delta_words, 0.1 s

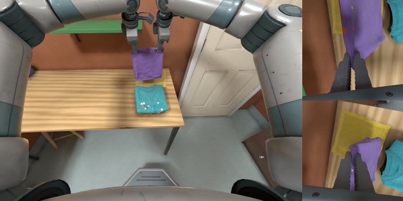R 47 260 637, -5 89 45, 11 46 -88, 8. L -96 261 620, -5 89 45, 10 45 -89, 8. Base. Head 0 49. Camera 555, 0 76 66, 100 0 0

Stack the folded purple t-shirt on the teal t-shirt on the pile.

R down 28 away 3 tipnear 2 close 1 L down 28 away 3 tipnear 2 cw 1 close 3 B500500500 E499500
